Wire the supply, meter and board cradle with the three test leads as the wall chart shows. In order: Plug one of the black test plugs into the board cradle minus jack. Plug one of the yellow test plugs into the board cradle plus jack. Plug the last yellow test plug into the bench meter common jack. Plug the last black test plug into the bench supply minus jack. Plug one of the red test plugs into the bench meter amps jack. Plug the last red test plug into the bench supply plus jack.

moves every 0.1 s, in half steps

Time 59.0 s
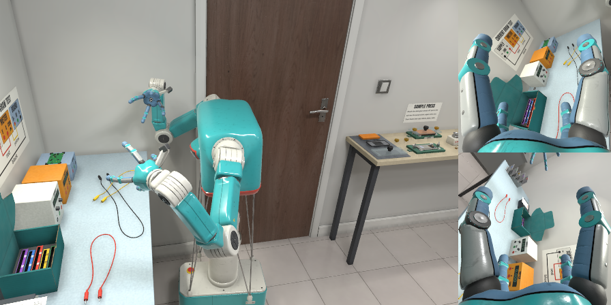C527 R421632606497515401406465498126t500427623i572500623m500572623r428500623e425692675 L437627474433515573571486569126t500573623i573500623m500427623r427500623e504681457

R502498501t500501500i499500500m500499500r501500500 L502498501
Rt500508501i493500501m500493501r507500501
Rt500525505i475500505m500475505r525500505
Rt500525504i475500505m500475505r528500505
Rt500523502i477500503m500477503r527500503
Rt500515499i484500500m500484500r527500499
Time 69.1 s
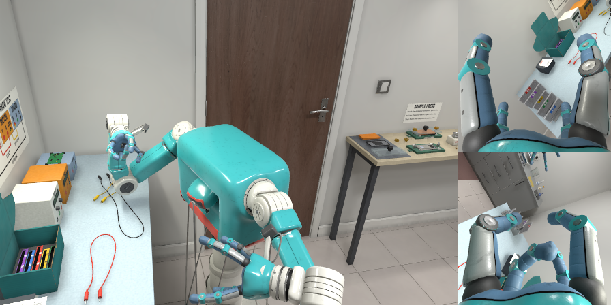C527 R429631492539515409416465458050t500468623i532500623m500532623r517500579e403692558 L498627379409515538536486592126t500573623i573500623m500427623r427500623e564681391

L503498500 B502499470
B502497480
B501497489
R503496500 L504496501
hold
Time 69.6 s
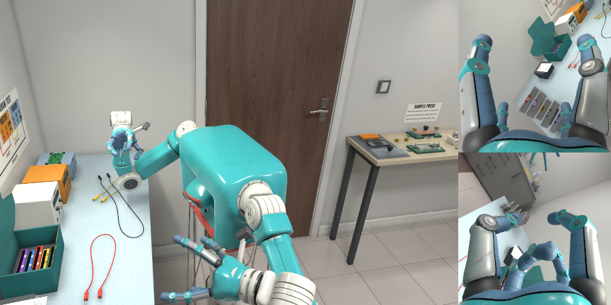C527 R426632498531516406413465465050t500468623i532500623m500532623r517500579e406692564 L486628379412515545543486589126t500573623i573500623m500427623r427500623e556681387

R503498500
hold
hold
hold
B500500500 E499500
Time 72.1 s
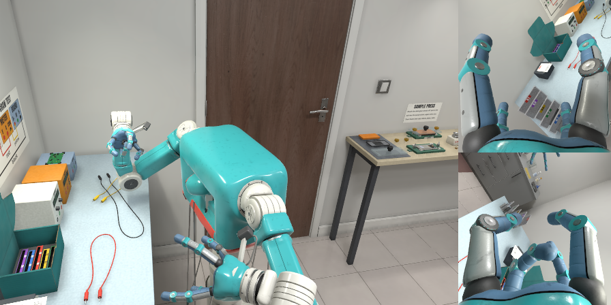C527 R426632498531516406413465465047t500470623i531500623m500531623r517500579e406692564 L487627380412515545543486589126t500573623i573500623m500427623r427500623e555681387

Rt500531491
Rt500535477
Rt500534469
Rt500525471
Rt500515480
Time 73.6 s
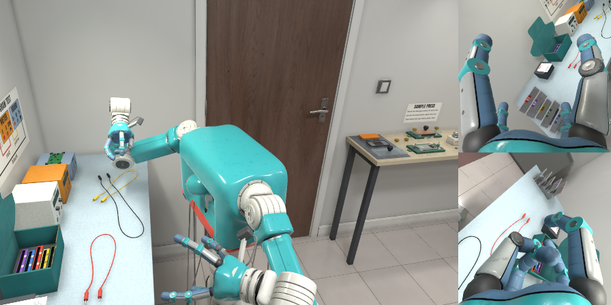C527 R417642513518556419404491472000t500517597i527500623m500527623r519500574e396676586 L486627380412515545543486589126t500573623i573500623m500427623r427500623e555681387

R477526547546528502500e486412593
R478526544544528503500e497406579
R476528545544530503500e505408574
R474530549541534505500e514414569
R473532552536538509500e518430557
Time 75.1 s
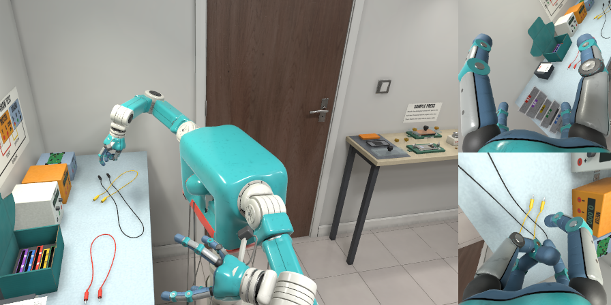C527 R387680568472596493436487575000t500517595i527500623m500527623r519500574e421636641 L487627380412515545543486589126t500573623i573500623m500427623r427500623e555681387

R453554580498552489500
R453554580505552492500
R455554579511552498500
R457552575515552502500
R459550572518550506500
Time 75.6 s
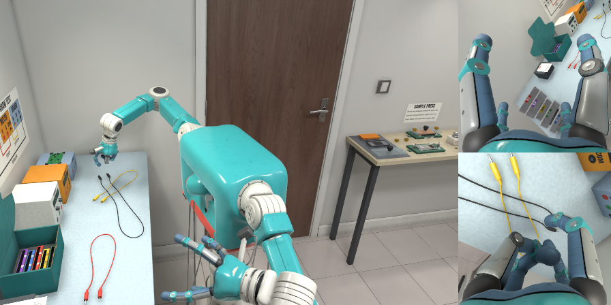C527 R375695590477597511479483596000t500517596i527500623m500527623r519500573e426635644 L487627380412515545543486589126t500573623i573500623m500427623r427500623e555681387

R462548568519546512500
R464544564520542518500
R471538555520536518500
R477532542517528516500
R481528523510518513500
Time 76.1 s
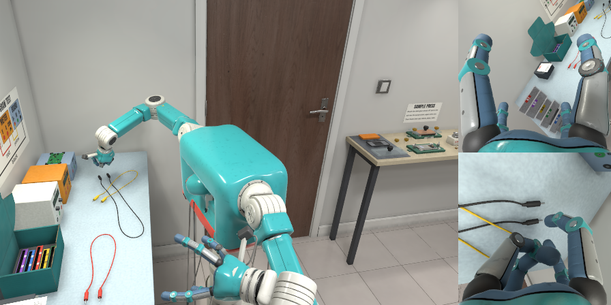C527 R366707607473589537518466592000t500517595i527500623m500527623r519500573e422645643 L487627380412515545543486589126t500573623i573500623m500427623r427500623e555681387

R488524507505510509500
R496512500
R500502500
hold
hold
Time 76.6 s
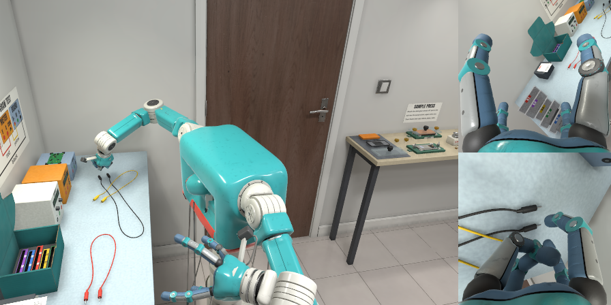C527 R364711608471587541523465591000t500517596i527500623m500527623r519500573e421649642 L487627380412515545543486589126t500573623i573500623m500427623r427500623e555681387

R496516498502500496500
R492536495504500495500
R489548493504500495500
R489548493503500493500
R494540494504500495500
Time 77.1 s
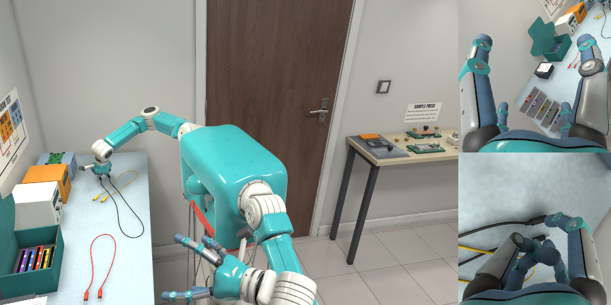C527 R362721607475587543522462590000t500517595i527500623m500527623r519500573e417658639 L487627380412515545543486589126t500573623i573500623m500427623r427500623e555681387

R498530497
R499524498
R500520500
hold
R503504501
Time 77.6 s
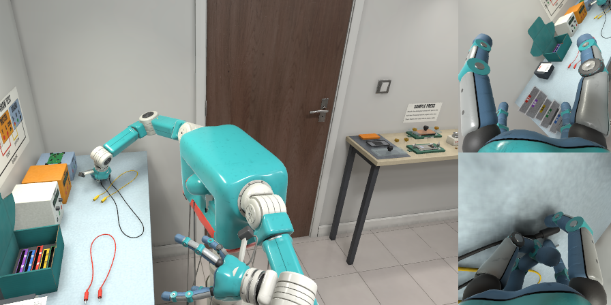C527 R361726606475586545522460589000t500517596i527500623m500527623r519500573e417662637 L487627380412515545543486589126t500573623i573500623m500427623r427500623e555681387

hold
Ri499500500
R500502500i498500500
R499496498495502503500
R499490498493504507500i497500500
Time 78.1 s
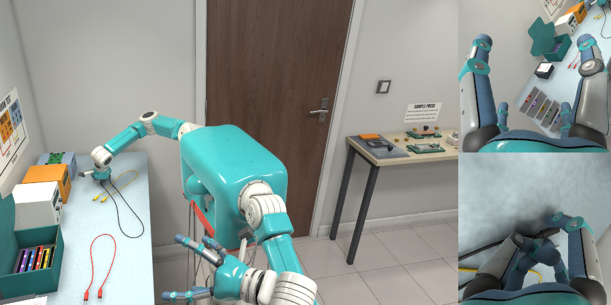C527 R361726606475586544522461589000t500517595i527500623m500527623r519500573e417662638 L487627380412515545543486589126t500573623i573500623m500427623r427500623e555681387

R499488498494504506500i498500500
Ri501500500
hold
R501498502
Ri491500500m500492500
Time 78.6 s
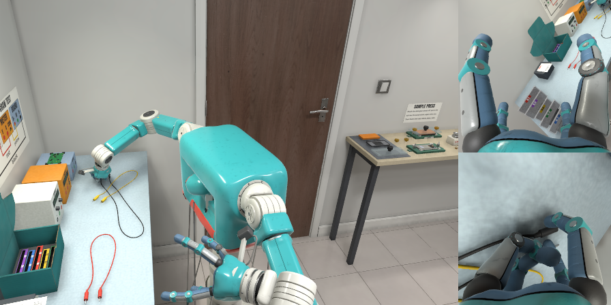C527 R361725606473587542526464590000t500517596i526500623m500527623r519500573e418661639 L486627380412515545543486589126t500573623i573500623m500427623r427500623e555681387

Ri485500498m500485499
Ri477500489m500477489
Ri478500488m500477488
Ri479500486m500478486
Ri479500486m500479486
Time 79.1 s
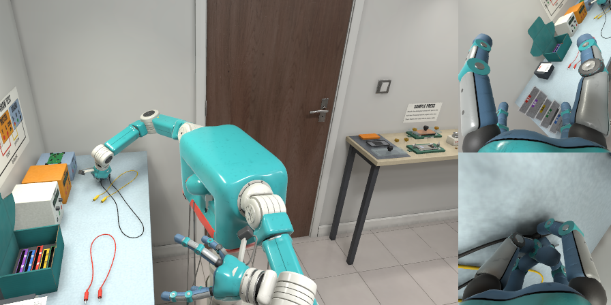C527 R361725606473587542526464590000t500517595i513500620m500515621r519500573e418661639 L487627380412515545543486589126t500573623i573500623m500427623r427500623e555681387

hold
hold
hold
hold
R500478500
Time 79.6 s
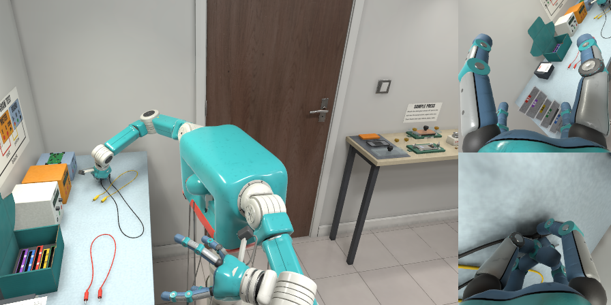C527 R361725606473587542526464590000t500517596i513500620m500515621r519500572e418661639 L487627380412515545543486589126t500573623i573500623m500427623r427500623e555681387

R499460503500496500500
R493456516495484499500
R486464530491470496500
R482468539490460495500
R478472541487456494500
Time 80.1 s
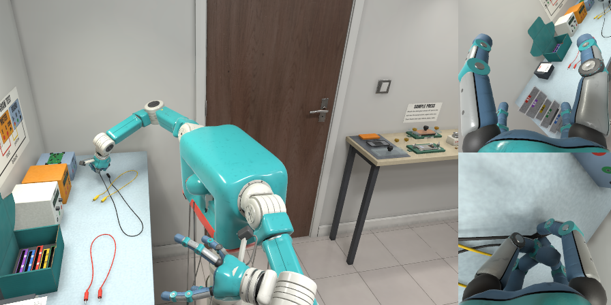C527 R358716611468590531506469595000t500517595i513500620m500515621r519500573e423648644 L487627380412515545543486589126t500573623i573500623m500427623r427500623e555681387

R474476546490452495500
R472480550496450493500
R470484551502450496500
R469490552506450499500
R470492551507450503500
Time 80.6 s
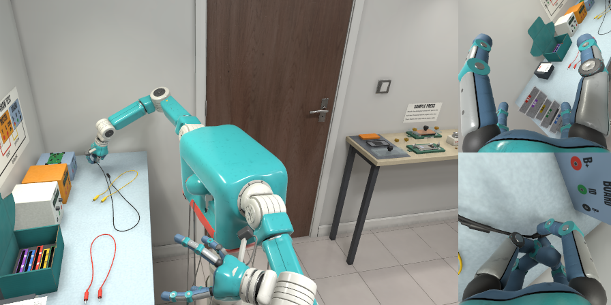C527 R351712623463592513466473590000t500518596i513500620m500515621r519500572e430635647 L487627380412515545543486589126t500573623i573500623m500427623r427500623e555681387

R472492550505450509500
R475488548503452512500
R478486544499456514500
R479486539499462514500
R482490532500470512500
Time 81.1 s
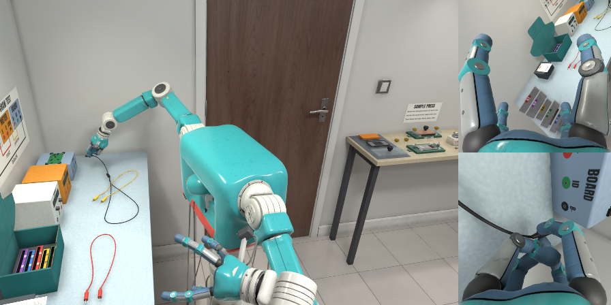C527 R342709636451587495432466565000t500518595i513500620m500515621r519500573e432630647 L487627380412515545543486589126t500573623i573500623m500427623r427500623e555681387

R483498522500482507500
R487506513499492503500
R493506504
hold
hold
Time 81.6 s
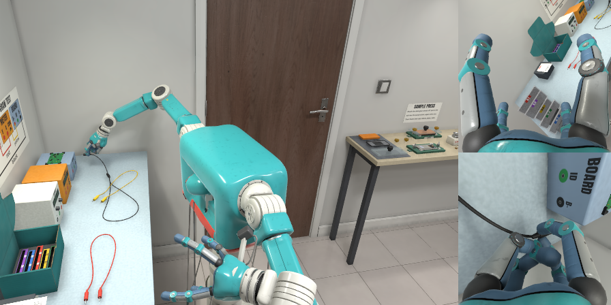C527 R339710639449585491428463559000t500518596i513500620m500515621r519500572e432633648 L487627380412515545543486589126t500573623i573500623m500427623r427500623e555681387

hold
R496510490502500496500
R494522478503502493500
R493528474503502493500e484530496
R493528474501500495500
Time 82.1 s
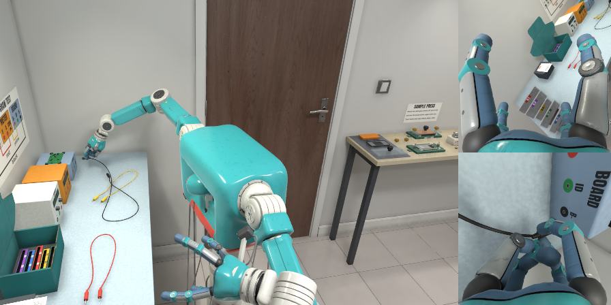C527 R338713636451587492428465559000t500518595i513500620m500515621r519500573e429638647 L487627380412515545543486589126t500573623i573500623m500427623r427500623e555681387

R490518480
R489508490
R491500496
hold
hold
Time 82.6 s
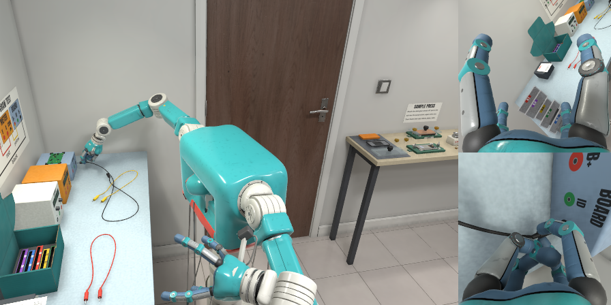C527 R336717633453588492427466559000t500518596i513500620m500515621r519500572e427643646 L487627380412515545543486589126t500573623i573500623m500427623r427500623e555681387

hold
R496498498500502500500
R491496496499504498500
R489496497
R490498499
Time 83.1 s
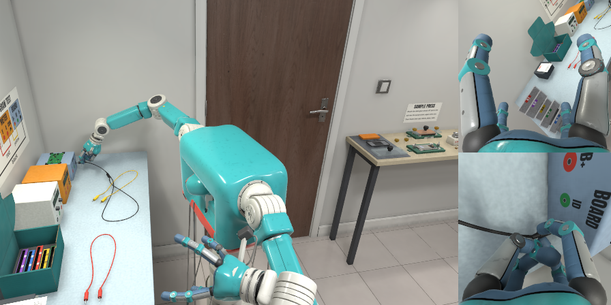C527 R334717632454588493428467560000t500518595i513500620m500514621r519500572e426645646 L487627380412515545543486589126t500573623i573500623m500427623r427500623e555681387

R495498499
hold
hold
R492496498
R488494496
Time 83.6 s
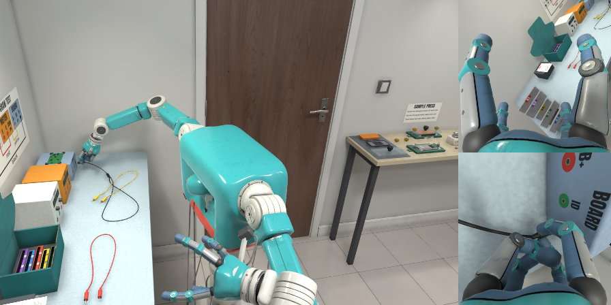C527 R333717632454589493427467560000t500518596i513500620m500514621r519500572e425646645 L487627380412515545543486589126t500573623i573500623m500427623r427500623e555681387

R485494495
R484494496
R482492494
R481492493
R481492493
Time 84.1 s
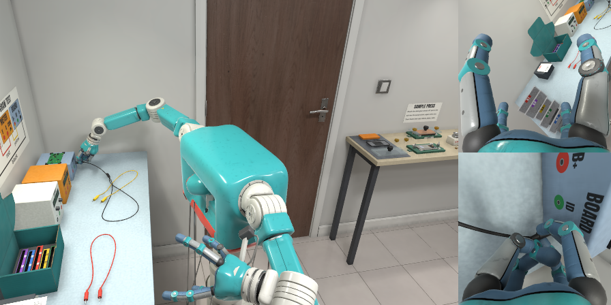C527 R332717631455589493427468560000t500518595i512500620m500514620r519500572e423648644 L487627380412515545543486589126t500573623i573500623m500427623r427500623e555681387

hold
hold
hold
hold
hold
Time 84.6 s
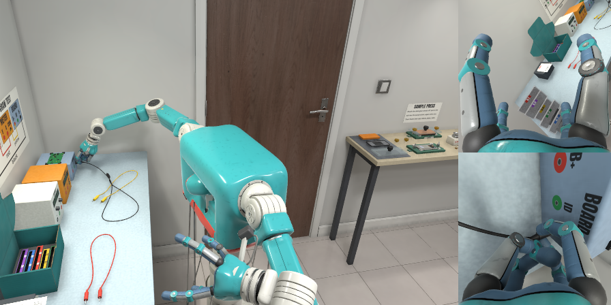C527 R331717631455589494427467560000t500518596i512500619m500514620r519500572e423649644 L487627380412515545543486589126t500573623i573500623m500427623r427500623e555681387

hold
R499494498
R505496501
R505498501
hold
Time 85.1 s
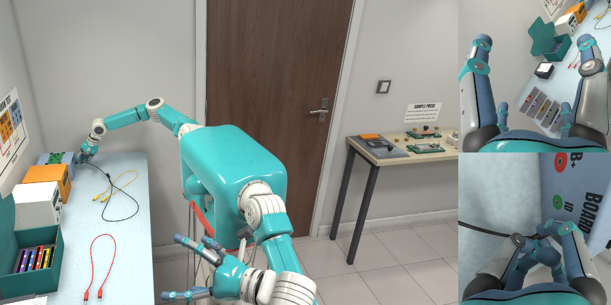C527 R331717631453588493428467560000t500518595i513500620m500514620r519500572e424648645 L486627380412515545543486589126t500573623i573500623m500427623r427500623e555681387

hold
Ri509500498m500509498
Ri511500498m500511498
Rm500511498
Ri512500499m500513499
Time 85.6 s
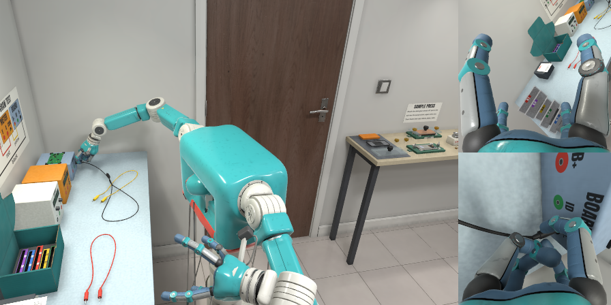C527 R331717631453588493428467560000t500518596i520500618m500522618r519500572e424647645 L487627380412515545543486589126t500573623i573500623m500427623r427500623e555681387

Ri510500503m500508503
Ri505500504m500503504
Ri501500504m500499504
Ri498500503m500497503
hold
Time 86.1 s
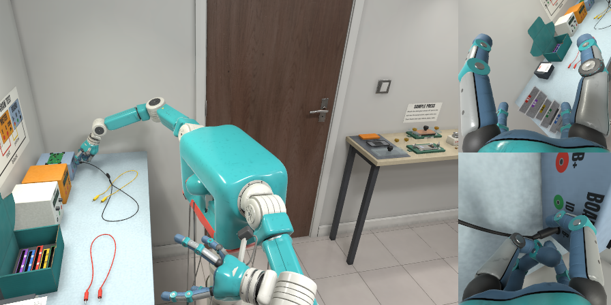C527 R331717631453588493428467560000t500518595i528500622m500528622r519500572e424647645 L487627380412515545543486589126t500573623i573500623m500427623r427500623e555681387

hold
hold
R511480503
R522462505
R534444505500496500500
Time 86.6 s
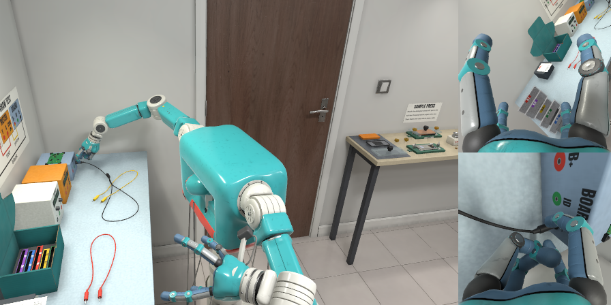C527 R333715632453588493428467560000t500518596i527500623m500527623r519500572e426643646 L486627380412515545543486589126t500573623i573500623m500427623r427500623e555681387

R541438498503490498500
R546454467509476492500
R550478436514464489500
R550496420520460487500
R549502416524458490500
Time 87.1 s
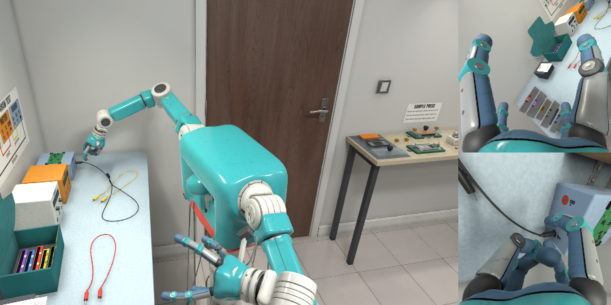C527 R347705620462592492413467537000t500518595i527500623m500526623r519500572e431630646 L487627380412515545543486589126t500573623i573500623m500427623r427500623e555681387

R551506410522456494500
R552506412518456496500
R548506414506456499500
R548506417495454499500
R547506424485454498500
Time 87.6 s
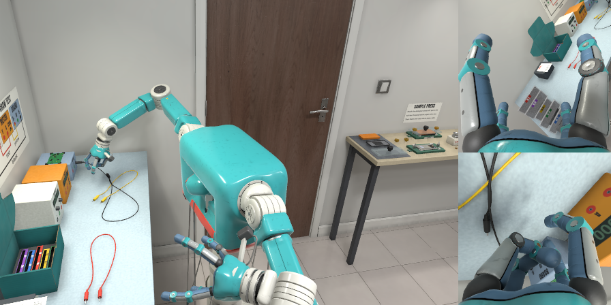C527 R361707596469594487405468493000t500518595i527500623m500526623r519500572e430632646 L487627380412515545543486589126t500573623i573500623m500427623r427500623e555681387

R543506429476456496500
R539506434474458495500
R537506438474460495500
R532504445477466497500
R528506454484472500500
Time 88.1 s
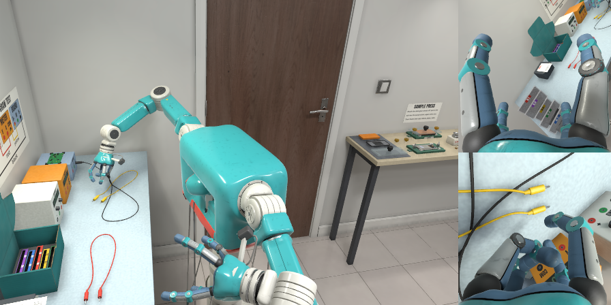C527 R371709578483589457412466466000t500518595i527500623m500526623r519500572e429634646 L487627380412515545543486589126t500573623i573500623m500427623r427500623e555681387

R522514470491482501500
R512518485496490500500
R507512496
hold
hold
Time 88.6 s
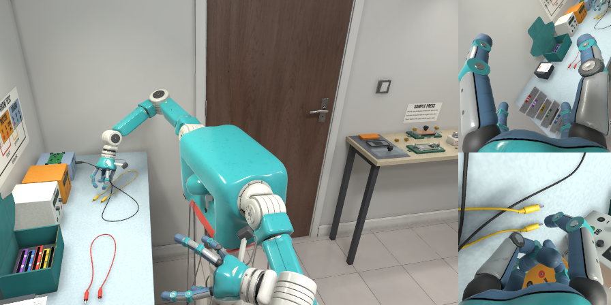C527 R375712573487586452416464459000t500518595i527500623m500526623r519500572e428638647 L487627380412515545543486589126t500573623i573500623m500427623r427500623e555681387

hold
R503514498499500494500
R509532495498498489500
R510542494496496486500
R513544494496496486500
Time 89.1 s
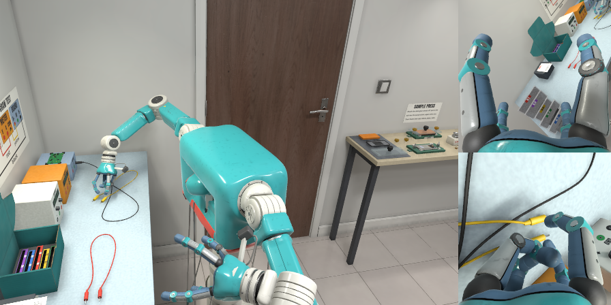C527 R377720572495586450414471459000t500518595i527500623m500526623r519500572e427645646 L487627380412515545543486589126t500573623i573500623m500427623r427500623e555681387

R510536496498498489500
R504526500
R502520499
R502516499
R501508502
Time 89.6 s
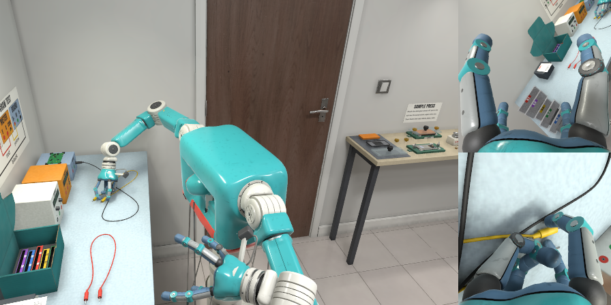C527 R378726571498586449413473458000t500518595i527500623m500526623r519500572e425652646 L487627380412515545543486589126t500573623i573500623m500427623r427500623e555681387

Rm500501501
hold
Rm500501502
R501504502502502499500m500501503
R502498503505504511500
R505494504506506522500m500502503
